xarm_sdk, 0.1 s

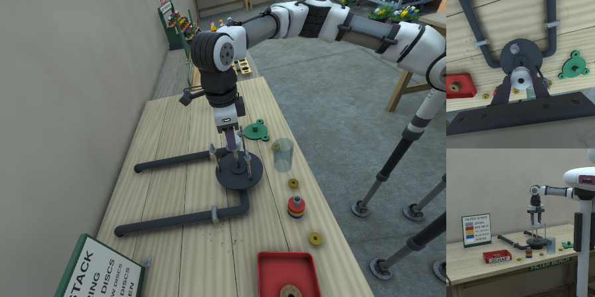R 771 150 178, 1 0 -100, 22 -98 0, 41. Base. Camera 673 526 534, 23 -68 -70, -97 -14 -19
arm.set_servo_cartesian([771.4, 149.9, 178.5, -179.9, -0.4, 12.6])
arm.set_gripper_position(314)
base.move(0.0, 0.0, 0.0)

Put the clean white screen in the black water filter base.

arm.set_servo_cartesian([771.5, 149.1, 178.5, -179.9, -0.5, 12.6])
arm.set_gripper_position(237)
base.move(-0.1, 0.0, 0.0)
